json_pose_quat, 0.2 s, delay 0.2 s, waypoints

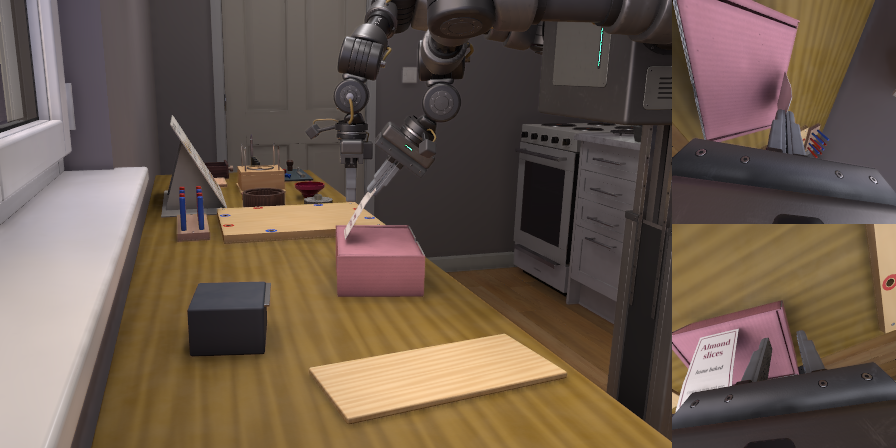R 560 -130 950, 0 0 -100, -11 -99 0, 36. L 530 -8 985, 57 -16 -80, 80 -8 59, 0. Camera 741 1196 1206, -11 -97 -23, -99 11 0
{"right": {"position": [0.560, -0.130, 0.950], "rotation": [0.001, 0.998, -0.055, 0.002], "gripper": 0.036}, "left": {"position": [0.530, -0.008, 0.985], "rotation": [0.263, 0.716, 0.624, 0.171], "gripper": 0.000}}

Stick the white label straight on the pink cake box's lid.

{"right": {"position": [0.564, -0.101, 0.950], "gripper": 0.035}, "left": {"position": [0.500, -0.005, 0.955]}}
